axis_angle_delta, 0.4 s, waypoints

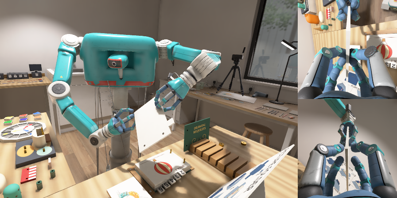R 456 40 214, 32 70 64, 84 -52 14, 23, tips 0 -18 123, 18 0 123, 0 19 123, -19 0 123. L 534 126 280, -9 -68 -73, -88 40 -27, 5, tips 0 10 119, 9 0 119, 0 -9 120, -10 0 120. Base. Camera 1086 -28 477, -94 20 -29, 19 98 5

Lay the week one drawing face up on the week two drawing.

right position: 0.4 1.0 1.0; gripper: 0.0; thumb: 0.0 1.3 -0.6; index: -1.8 0.0 -0.9; middle: 0.0 -1.9 -0.9; ring: 1.9 0.0 -0.9
left position: 0.0 0.0 0.0; gripper: 0.0; thumb: 0.0 -1.1 -0.7; index: -2.0 -0.2 -1.5; middle: -0.1 2.3 -1.8; ring: 2.4 -0.2 -1.9
base: 0.0 0.0 0.0
